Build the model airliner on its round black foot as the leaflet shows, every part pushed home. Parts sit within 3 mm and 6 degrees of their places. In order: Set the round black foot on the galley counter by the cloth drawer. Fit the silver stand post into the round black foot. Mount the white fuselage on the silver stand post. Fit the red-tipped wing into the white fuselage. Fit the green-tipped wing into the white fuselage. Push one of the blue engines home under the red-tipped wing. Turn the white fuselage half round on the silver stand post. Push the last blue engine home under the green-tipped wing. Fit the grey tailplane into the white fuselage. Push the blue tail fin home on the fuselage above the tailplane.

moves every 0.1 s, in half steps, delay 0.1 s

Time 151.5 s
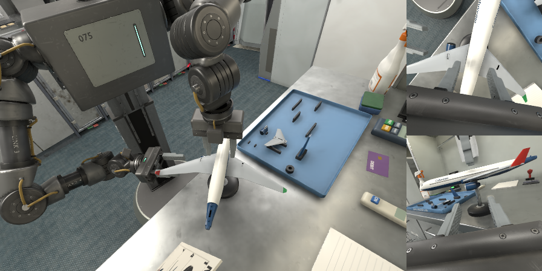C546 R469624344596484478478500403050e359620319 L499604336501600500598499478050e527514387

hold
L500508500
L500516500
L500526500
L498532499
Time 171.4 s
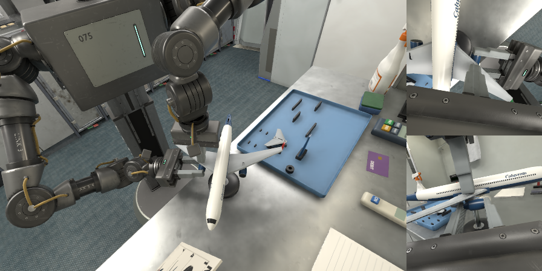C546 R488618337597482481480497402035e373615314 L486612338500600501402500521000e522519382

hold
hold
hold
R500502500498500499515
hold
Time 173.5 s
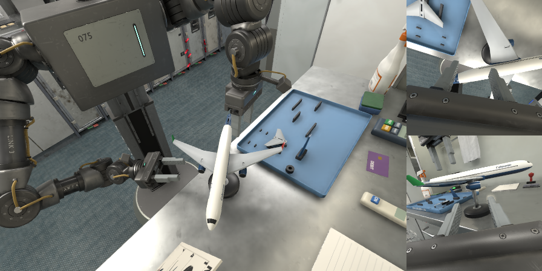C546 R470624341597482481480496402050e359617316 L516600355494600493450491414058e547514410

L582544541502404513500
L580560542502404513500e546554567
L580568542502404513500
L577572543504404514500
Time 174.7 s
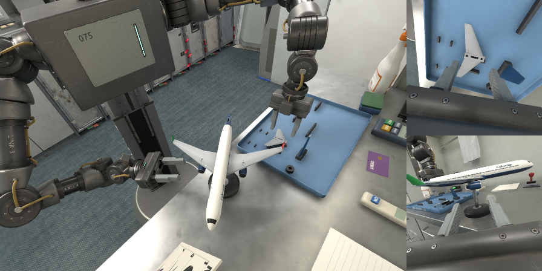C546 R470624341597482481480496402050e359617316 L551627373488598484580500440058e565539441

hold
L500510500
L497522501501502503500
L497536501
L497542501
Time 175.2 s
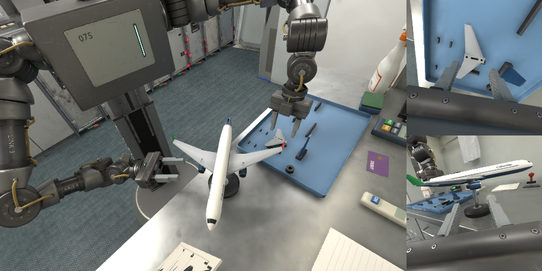C546 R470624341597482481480496402050e359617316 L551629373488598485580501440058e565540441

L500540500
L500532500
L500518500
hold
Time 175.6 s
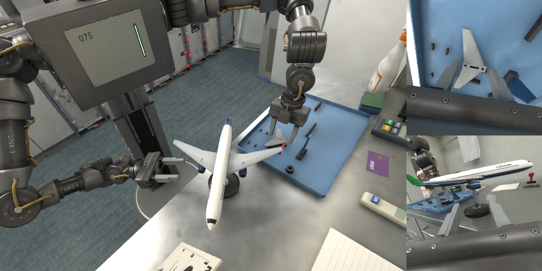C546 R470624341597482481480496402050e359617316 L551636373487598485580502439058e565545440

hold
L499500502500500500460
L500500500500500500460
L500500500500500500460
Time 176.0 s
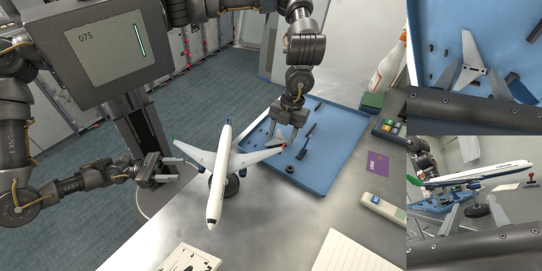C546 R470624341597482481480496402050e359617316 L551637373487598485580501439058e565545440

L500500500500500500490
L500500500500500500490
L500498500500500500490
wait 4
L500490500
L497478501
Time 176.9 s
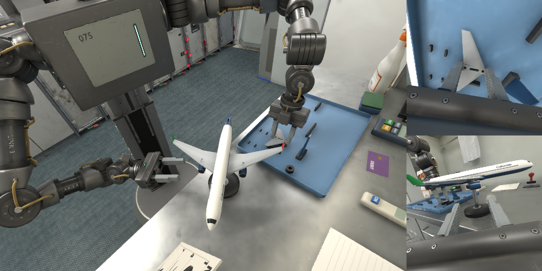C546 R470624341597482481480496402050e359617316 L551637373487598485580501439044e565545440

L491454500498506499500
L479430500500516496500
L460408499500532491500e491436491
L444396500501544489500
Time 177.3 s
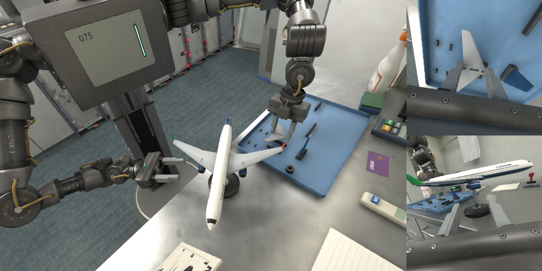C546 R470624341597482481480496402050e359617316 L550632373487598485578501438044e565541441

L433392499502552488500
L428392498504554488500e474412468
L421406499505558487500e465404459
L414426500505562487500e460414452
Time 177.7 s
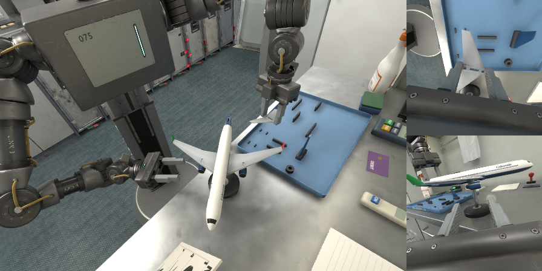C546 R470624341596482481480496402050e359617316 L538610373491599489553495415044e562526437

L398452500507572488500e456434434
L389472500509580487500e451450417
L394494500508576489500e448462414
L410508500507564490500e453480421
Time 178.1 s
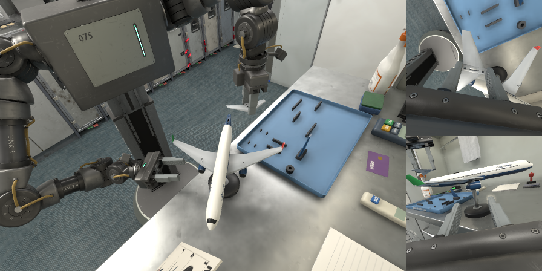C546 R470624341596482481480496402050e359617316 L522599373496600495517495402044e554512425

L444522500505538496500e473500445
L475532500
L497532501
L504528502499500502500
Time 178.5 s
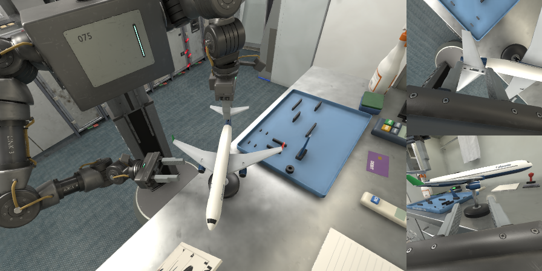C546 R469624340596481481480496402050e359617316 L507602373501600500480500402044e547511413

L502516501
hold
hold
hold
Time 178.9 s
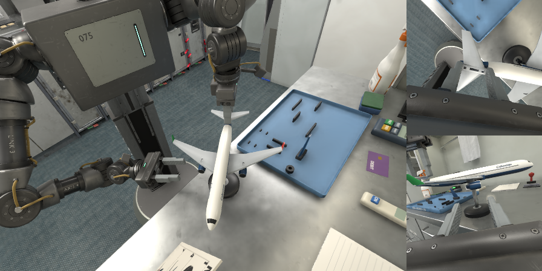C546 R470624341597482481480496402050e359617316 L507606373500600499480499402044e548514412

hold
L499502497
L496502495
L496504495499500502500
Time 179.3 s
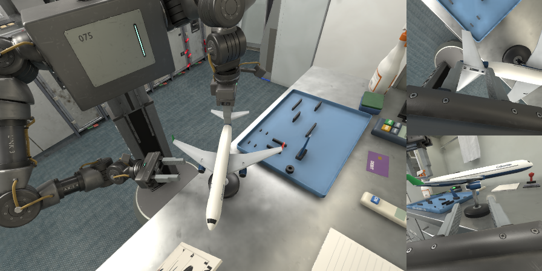C546 R470624341597482481480496402050e359617316 L507606373500600499480499402044e548514412

L498504499
L500506500
L501506503
L500506500
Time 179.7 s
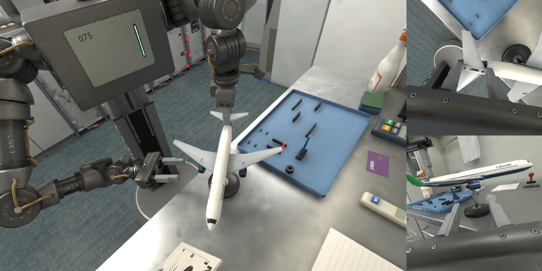C546 R470624341597482481480496402050e359617316 L507607372499600499480499402044e548515412

L500504500
hold
hold
hold
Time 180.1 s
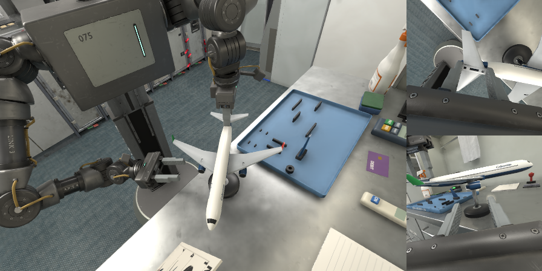C546 R470624341597482481480496402050e359617316 L507608372499600499480499402044e549515412

L500500500500500500510
hold
hold
hold
R502498496500500500460 L500494500
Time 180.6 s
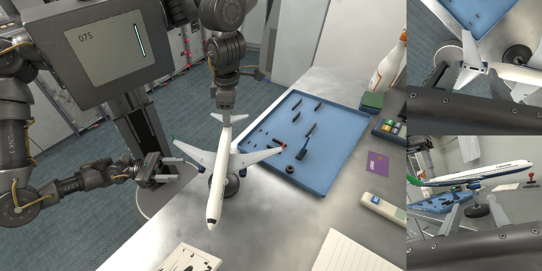C546 R470624341597482481480496402050e359617316 L507608372499600499480499402054e548515412

R506492489500500500460 L499482502
R510484476502500501460 L507468499500496500500
R516474461503500504460 L521456495500490500500
R525464443503500504467 L552462487500474500476
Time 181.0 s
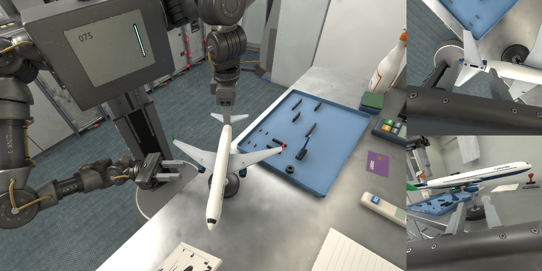C546 R471623339597482481481497402033e359616315 L507605372499600499481499402054e548514413

R533454429502500505500e514442448 L589476477502456501500e507476538
R538446419503500506500e516432445 L617496471502442501500e509488534
R541444413503500506500e514426444 L627504465500438500500e512502524
R540444411504500505500e513426450 L623516468501438498500e517524511
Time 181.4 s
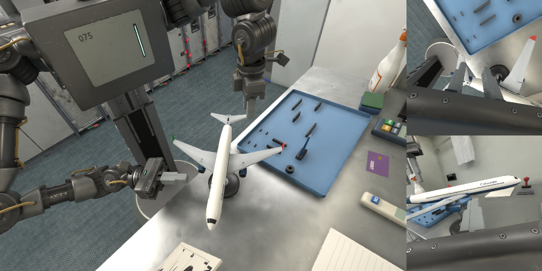C546 R477613324597486481480498402000e361606306 L524600368499600500511500401030e550510420

R541444413504500505500 L619530468501440498500e516534499
R544452426503502506500 L612548471501444498500
R550466445 L608564471499444497500
R554482465 L600570474499448497500
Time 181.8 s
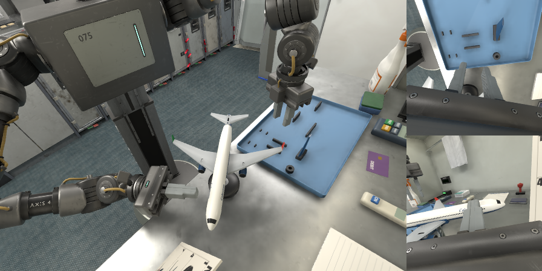C546 R486604309597489480480499402000e364593297 L547606362499600500548500412030e553515420

R557492478 L586566478498456499500
R549496488 L566552483500466500500
R535498494 L545536488501476498500
R518498496 L524518492501486498500
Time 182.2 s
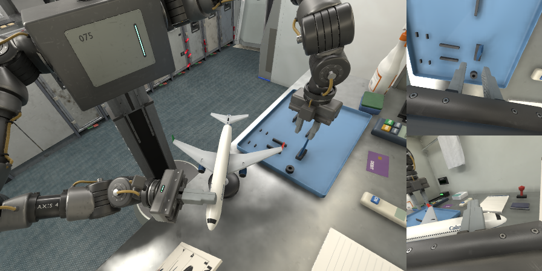C546 R495602305597490480480499402000e372590296 L561616358499600500568500427030e554526416

L508508497
R500498500
L497500501498500499500
R501500503
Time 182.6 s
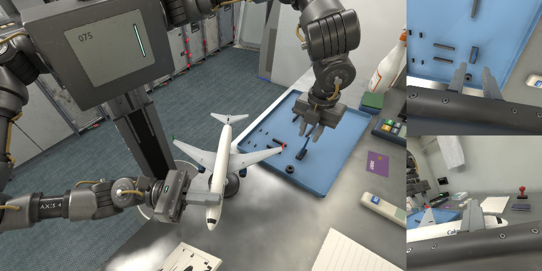C546 R497602304597490480480499402000e374590296 L564619357500600500573500432030e554528414

hold
L500502500
L498510499
L498522499
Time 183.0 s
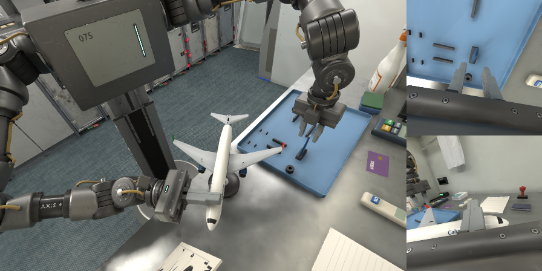C546 R497602304597490480480499402000e374590296 L564619357500600500573500432030e554528414

L498538499
L498548499499502502500
L497552501
L499550502
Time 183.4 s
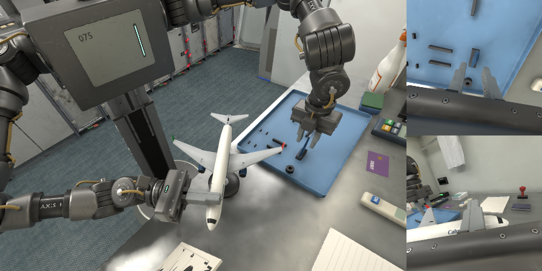C546 R497602304597490480480499402000e374590296 L564626357499600499572500431030e555532413

L500540500
L500532500
hold
L499508502
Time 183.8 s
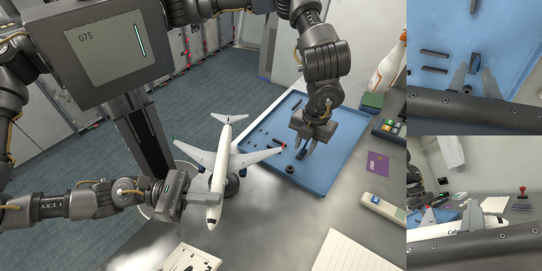C546 R497602304597490480480499402000e374590296 L564634357499600499572500431030e555538413

L500500500
L500500500500500500470
hold
hold
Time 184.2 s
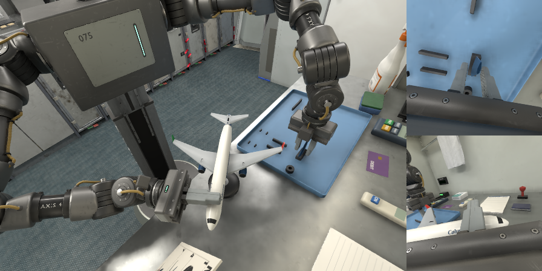C546 R497602304597490480480499402000e374590296 L564634357499600499572500431018e555538412

hold
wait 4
L500488500
L497476501
L492454503500498500500
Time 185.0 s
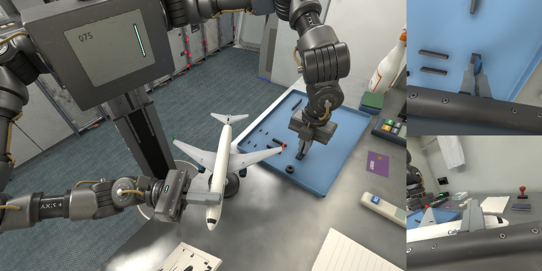C546 R497602304597490480480499402000e374590296 L564634357499600499572500431005e555538412

L479436505500494500500
L458414512500486500500
L436404518500480500500
L423398521500478500500e494428528
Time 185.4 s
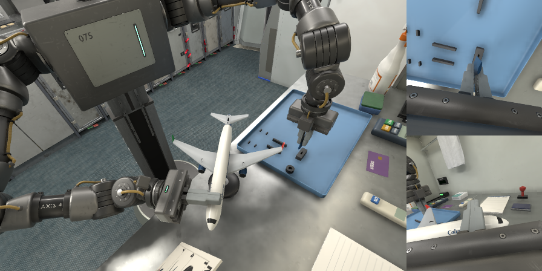C546 R498602304597490480480499402000e374590296 L560623358499600499575500434005e556531416

L418398522502476501500e483416523
L415404523502476501500e475410516
L410416525502476501500e472418515
L400436526502474501500e477438510
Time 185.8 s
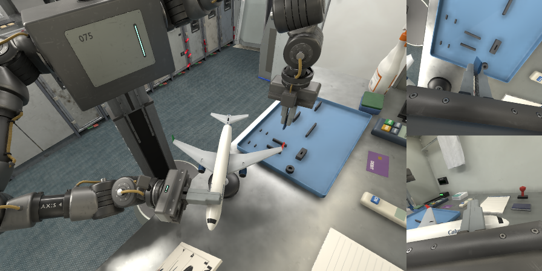C546 R497602304597490480480499402000e374590296 L545604362500600499584499446005e554517421

L392458529502470501500e481462501
L382478530502466501500e485476490
L379492531500466500500e481484476
L385502530499470502500e479488471
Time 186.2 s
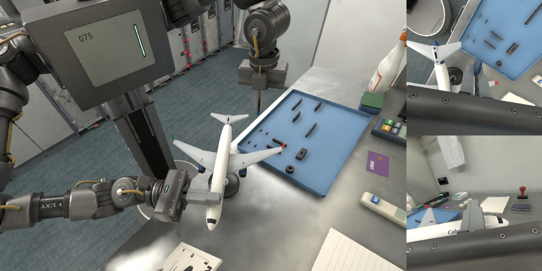C546 R497602304597490480480499402000e374590296 L526594367501600499593499463005e549507422

L403510526501476503500
L439522517501484503500
L471532507
L495534502
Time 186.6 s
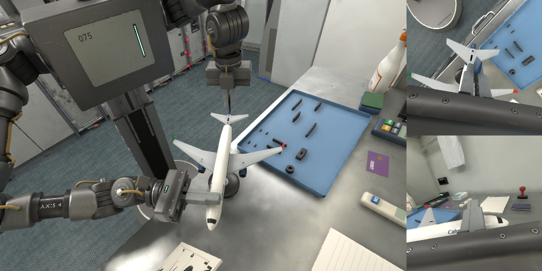C546 R497602304597490480480499402000e374590296 L507596372501600499598499479005e546506416

L500530500
L500516500
hold
hold
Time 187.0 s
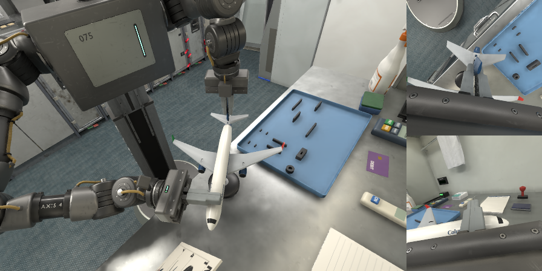C546 R498602304597490480480499402000e374590296 L507601372500600499598500480005e547510414

L500500500
hold
hold
R500502500
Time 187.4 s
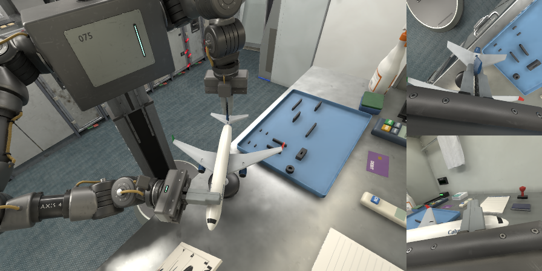C546 R497602304597490480480499402000e374590296 L507601372500600499598500480005e547510413

R500504500 L501502498
R500506500 L501504498
R502508501 L502506501
R502508501 L502506501
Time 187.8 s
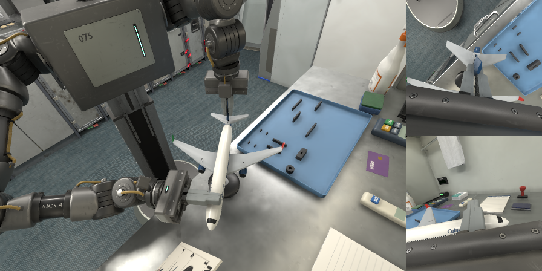C546 R497603304597490480480499402000e374590296 L507602372500600499598500480005e547510413

R501506503 L500506500
L500508500
L497510501
L499512502
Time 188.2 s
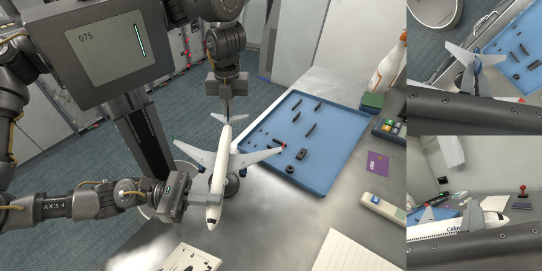C546 R498604305597490480480499402000e374591297 L507603372500600499598500480005e547511413

L500512500
hold
hold
hold
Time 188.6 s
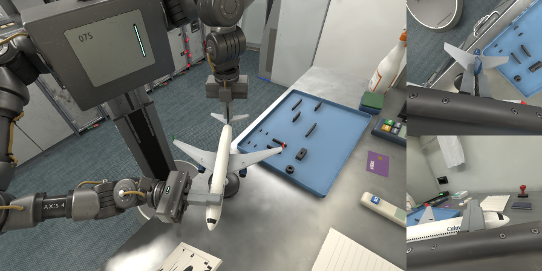C546 R498604305597490480480499402000e374591297 L507605372500600499598500480005e547513412

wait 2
R501504498500498500500 L500504500
R500506500 L500508500
R500508500 L500512500
R500510500 L500516500
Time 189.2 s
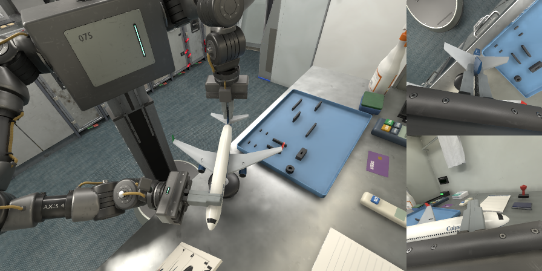C546 R498604305598490481481499402000e374591297 L507605372500600499598499480005e548513412

L500516500
hold
R500508500 L501510498
R500506500 L501504498
R500504500 L501502498
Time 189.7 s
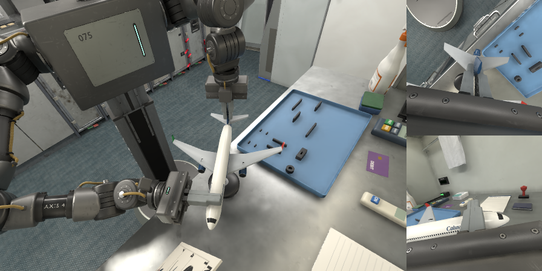C546 R498604305598489481481499402000e375591297 L507606372500600498598499480005e548513412

R500500500 L501498498
hold
R500498500
hold
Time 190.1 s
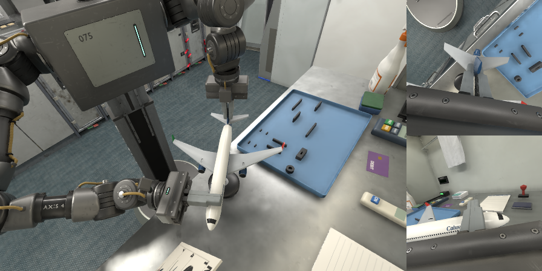C546 R498604305598490481481499402000e374591297 L507605372500600499598500480005e548513412

hold
hold
L500500500500500500525
hold
hold
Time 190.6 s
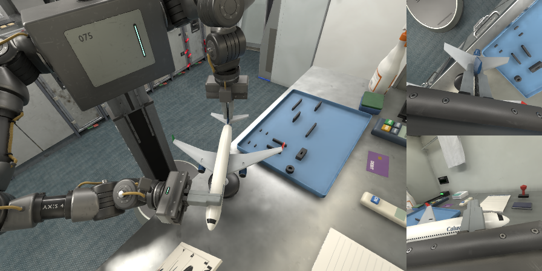C546 R498604305598490481481499402000e374591297 L507605372500600499598500480005e548513412

hold
hold
hold
R496496500 L499492502
R490488502 L500480500
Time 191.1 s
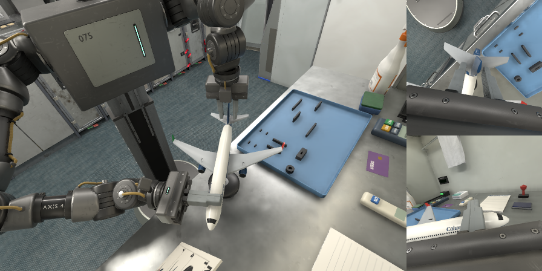C546 R498604304598490481481499402000e374591297 L507605372500600499598500480030e548513412

R465484506e472488492 L499458502
R428486516e441488492 L501434503
R394492521500500500540e412492496 L510414519
R376496525500500500540e393496502 L523404542e497426587
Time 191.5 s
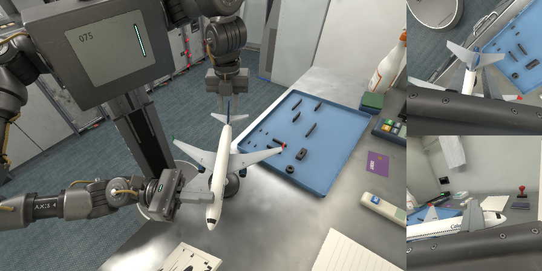C546 R492602306598490481481499402000e369589296 L507598372500600499598500480030e547508415

R380496525500500500540e394498507 L535406562500500500530e498424610
R392498524500500500540e403496512 L543412573e501440618
R417496520498500499538e425496513 L539430563e502460598
R443500513 L530454545e494468571
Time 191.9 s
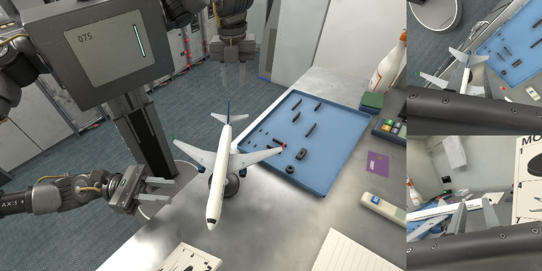C546 R469601310598490481480500402036e349588296 L513580382500600499598500480041e546495433

R469502506 L517476523e489474542
L507490508e491484518
hold
R500500500
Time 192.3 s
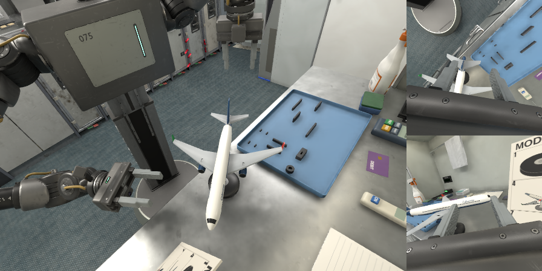C546 R461601312598490480480499402060e342587298 L517574388500600499598500480060e545491444

hold
L500500500
hold
hold
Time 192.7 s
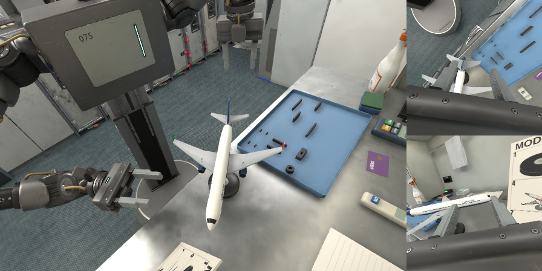C546 R461601312598490481480499402060e342587298 L517574389500600499598500480060e545490444

hold
hold
hold
hold
